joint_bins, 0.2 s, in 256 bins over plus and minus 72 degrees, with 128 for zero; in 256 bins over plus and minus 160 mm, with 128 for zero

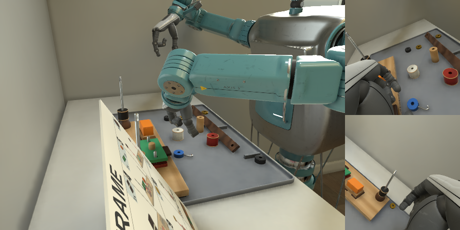R joints 124 65 -85 126 87 -74 60, 474 -200 261, -2 20 -98, 99 15 1, 27, tips 15 17 124, 15 76 125, 6 43 74. L joints 99 42 -90 83 126 -70 -38, 514 142 106, -32 -7 -94, -21 98 0, 25, tips 17 -19 106, 16 -75 107, 6 -44 74. Torso joints 211. Base. Camera 708 698 384, -26 -89 -37, -96 28 -1

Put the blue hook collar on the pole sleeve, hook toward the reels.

129 128 129 129 129 126 129 72 128 128 128 128 128 128 128 128 128 124 116 129 114 130 117 115 68 128 128 128 128 128 128 128 128 128 128 128 128 128
